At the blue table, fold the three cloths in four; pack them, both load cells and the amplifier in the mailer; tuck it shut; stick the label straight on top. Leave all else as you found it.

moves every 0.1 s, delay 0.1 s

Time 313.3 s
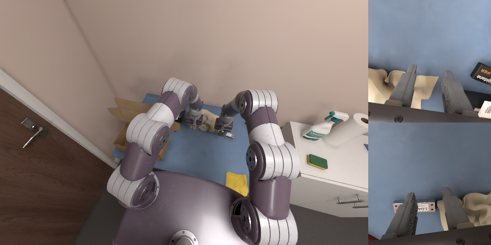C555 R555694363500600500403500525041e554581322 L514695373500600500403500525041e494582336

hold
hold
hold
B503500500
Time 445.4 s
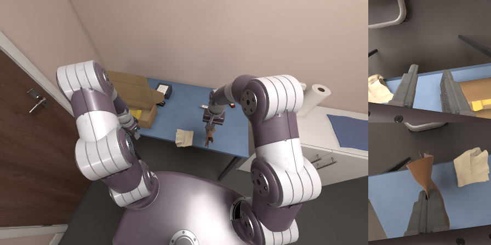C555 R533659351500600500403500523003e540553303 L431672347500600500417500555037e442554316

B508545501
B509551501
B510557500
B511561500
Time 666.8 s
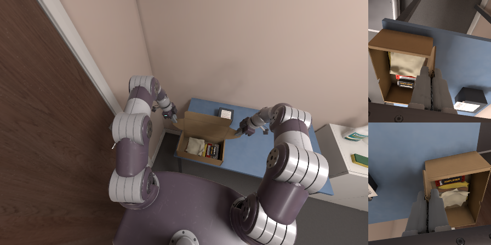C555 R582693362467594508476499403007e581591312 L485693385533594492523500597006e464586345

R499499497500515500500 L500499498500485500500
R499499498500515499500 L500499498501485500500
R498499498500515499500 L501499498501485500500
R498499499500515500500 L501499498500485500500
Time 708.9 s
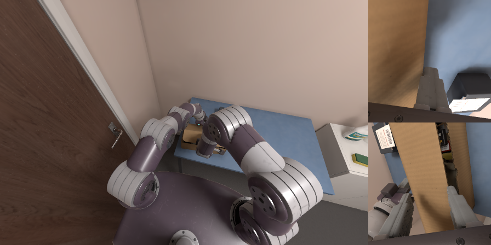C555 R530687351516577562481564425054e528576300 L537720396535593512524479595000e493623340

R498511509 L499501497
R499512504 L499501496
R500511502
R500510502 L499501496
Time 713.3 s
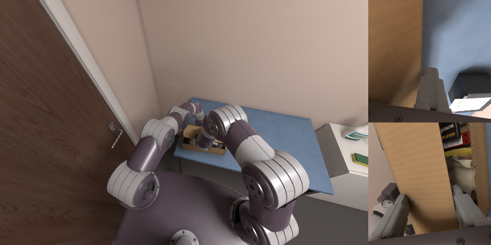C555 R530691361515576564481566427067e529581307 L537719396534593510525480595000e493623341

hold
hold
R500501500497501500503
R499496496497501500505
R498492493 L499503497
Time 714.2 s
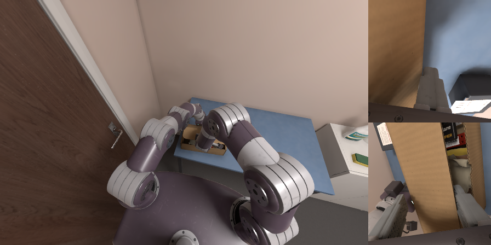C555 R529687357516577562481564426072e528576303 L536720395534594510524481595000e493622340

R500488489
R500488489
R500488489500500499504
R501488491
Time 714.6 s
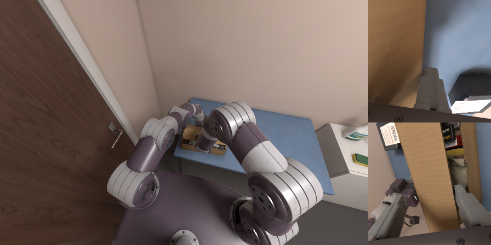C555 R529682353515577562481564425076e528571299 L536721395534593511524480595000e493623340

R502487492
R502487495
R503485497
R504485498
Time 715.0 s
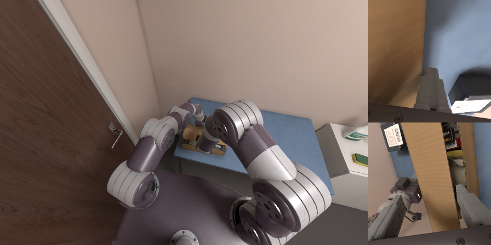C555 R530677350516577562482564425080e529566296 L536721395534593511524480595000e493623340

R504486498
R502492499
R501497499
hold
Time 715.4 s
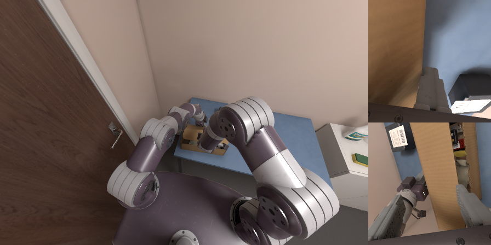C555 R531672350516577562482564425080e531562294 L536721395535593511524480595000e493623340

hold
hold
hold
R499499499
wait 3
R501503505500500500497
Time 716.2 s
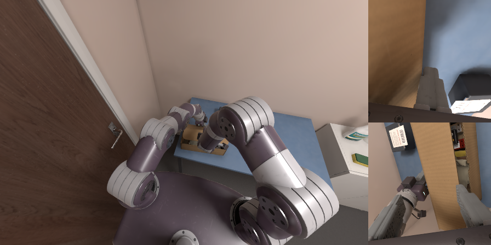C555 R531672350516577562482564425080e531562294 L536721395535593511524480595000e493623340

R503506511
R504508514
R504507514501500501497
R504507514
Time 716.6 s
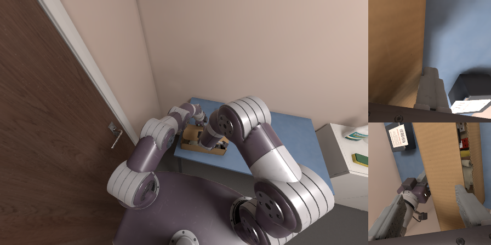C555 R532674353516577562482564425077e532564297 L536721395535593511524480595000e493623340

R503507513
R502507508
R500507503
R500507500
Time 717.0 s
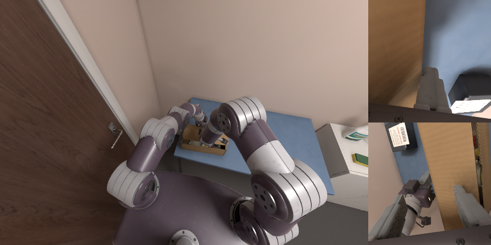C555 R533678359516577562481564426074e533568301 L536721394535593511524480595000e493623339

R500507500500500500497
R501507500
R501508500500500500496
R501507500
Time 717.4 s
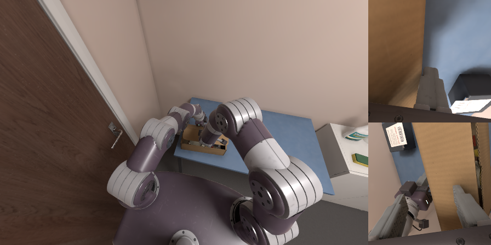C555 R533681360516577562481564426071e532571302 L536721395535593511524480595000e493623340

R501507501
R501507501
R501508501
R501507502
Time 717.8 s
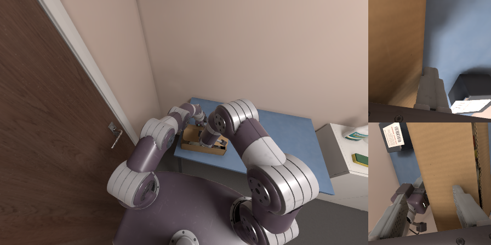C555 R534684360515577562481564425070e532574304 L536721395535593511524480595000e493623340

R501507503500500499496
R502507503
R502506503
R501504502
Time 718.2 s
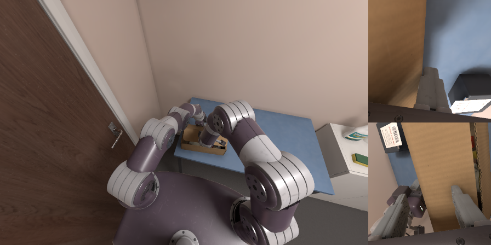C555 R534687362516577562481564425066e532577306 L536720395535593511524480595000e493623340

hold
hold
R501502501501500500497
R501504502501500500496
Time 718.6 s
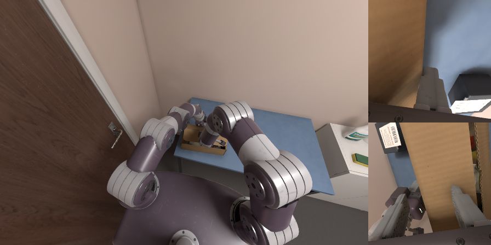C555 R534688362516577562481564425066e532578307 L536721395535593511524479595000e493623340

R501505502
R501505502501500499497
R501505502
R501505503501500500497
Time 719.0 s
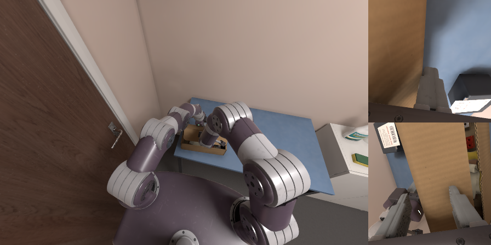C555 R534690363516577562481564425060e532580308 L536721395535593511524479595000e493623340

R502505503
R502505503500500499497
R502505503500500499500
R501504503
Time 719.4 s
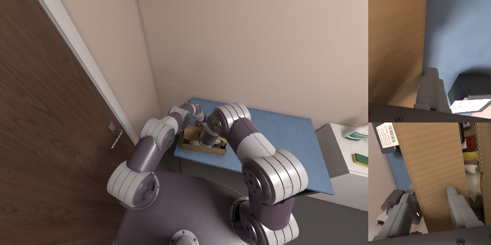C555 R535692364515577562481564425054e532582309 L536720395535593512524479595000e493623340

hold
R501501501
hold
hold
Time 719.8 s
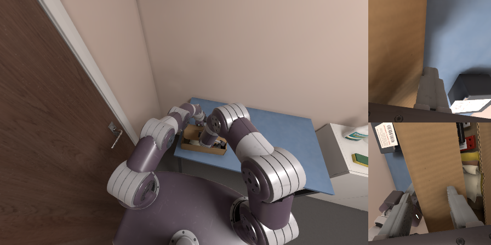C555 R535693364515577562482564425054e532583309 L536720395535593512524479595000e493623340

R501503499501501500496
R500506497
R499508496501500499496
R499507496
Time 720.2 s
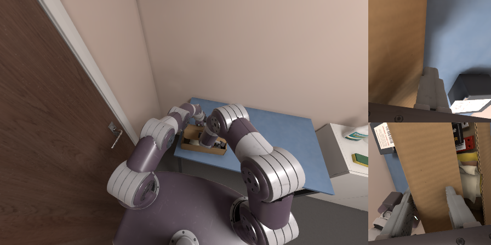C555 R535695364516577562481564425050e532584309 L536720395535593512524479595000e493623340

R499507496
R499508497
R499508497
R499508498
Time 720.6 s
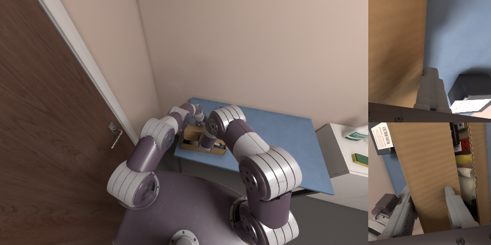C555 R534698362516577562482564425048e531587310 L536720395535593512524479595000e493623340

R499509498
R499509498
R499508498
R499508499
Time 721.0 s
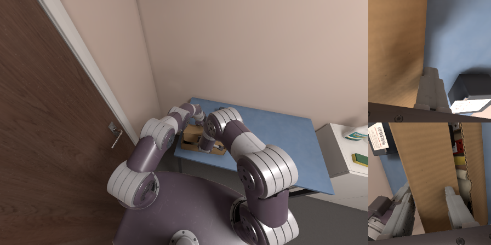C555 R534701361516577562482564426048e530590310 L536720395535593512524479595000e493623340

R499509499
R499509499
R500509500
R500509500500500501503
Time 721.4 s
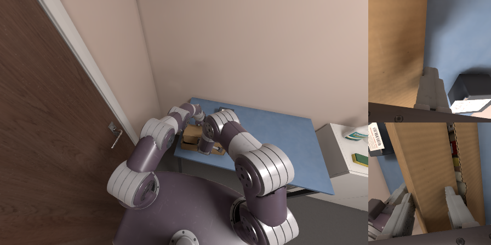C555 R534705360516577562482564426048e529593311 L536720395535593512524479595000e493623340

R500508500
R500508500
R500505500500500500497
Re501505495
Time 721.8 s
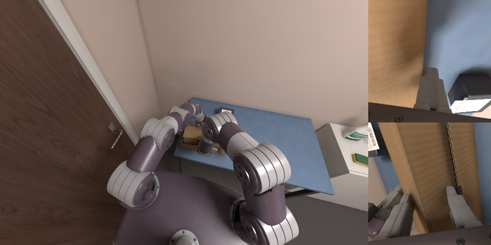C555 R534708360516577562482564425052e529596311 L536720395535593512524479595000e493623340

hold
hold
hold
hold
R499499499496501502503
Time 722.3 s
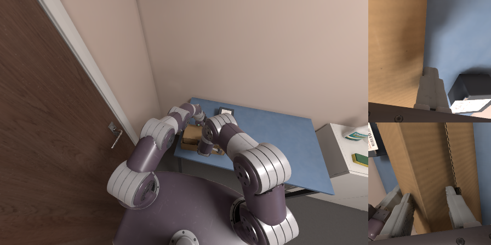C555 R534709360516577562482564425050e529597311 L536720395535593512524479595000e493623340

R499499498492501503506
R499499497490500503500
R498499496489500503508
R498501494489500503500
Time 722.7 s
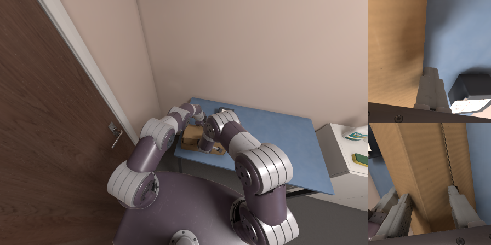C555 R534709359514583554480556420057e531594312 L536720395535593511524479595000e493623340

R498501493490500503505
R499503493492500502500
R499505493495500501504
R499506493
